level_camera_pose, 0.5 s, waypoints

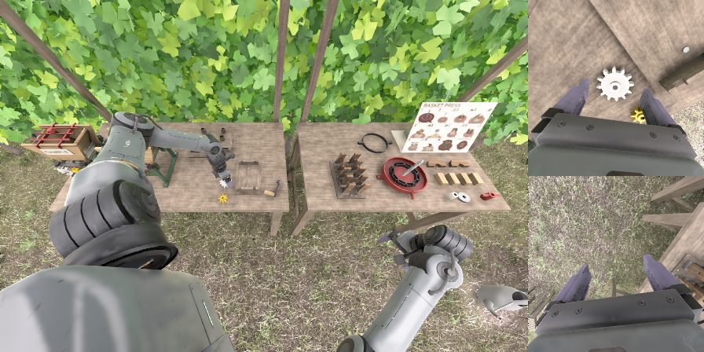R 465 682 76, 0 100 0, -54 0 84, 94. L -221 870 476, 0 100 0, 63 0 -77, 91. Base. Head 57 60. Camera 905, 0 87 50, 100 0 0
R616670269500600500446500584094 L445718369500600500563500423091 B500500500 E500500

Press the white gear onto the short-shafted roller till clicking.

L445723369500600500563500423080
